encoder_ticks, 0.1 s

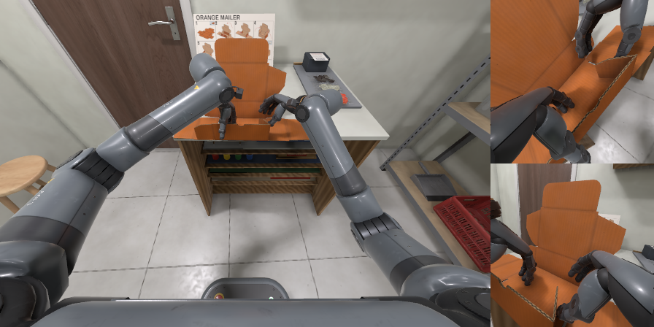R joints 31 24 -14 104 43 -65 31, 663 -78 858, 12 57 -81, 95 16 26, 55, tips 18 10 124, 27 81 125, 6 82 124, -16 81 121. L joints 60 36 -45 94 56 -92 42, 620 67 832, -28 6 -96, -93 25 29, 82, tips 17 2 124, 28 -96 125, 6 -97 124, -17 -96 121. Torso joints 477. Base. Head 0 50. Camera 122 0 1228, 65 0 -76, 0 -100 0
2406,2319,1886,3233,2538,1313,2403,55,18,10,124,27,81,125,6,82,124,-16,81,121,2735,2462,1538,3115,2690,996,2522,82,17,2,124,28,-96,125,6,-97,124,-17,-96,121,477,0,0,2048,2047,2617

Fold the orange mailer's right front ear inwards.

2391,2347,1923,3225,2619,1329,2329,55,17,11,124,27,81,125,6,82,125,-15,82,121,2735,2451,1530,3083,2704,997,2509,89,17,0,124,28,-96,125,6,-115,123,-17,-96,121,476,0,0,2048,2046,2617
